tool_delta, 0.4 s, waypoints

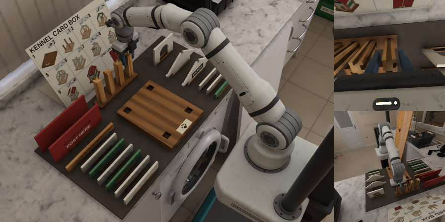R -162 1085 1056, 0 100 0, 59 0 81, 42. Base. Camera 1213, 0 81 59, 100 0 0

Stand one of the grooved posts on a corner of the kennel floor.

R500500500501499500460
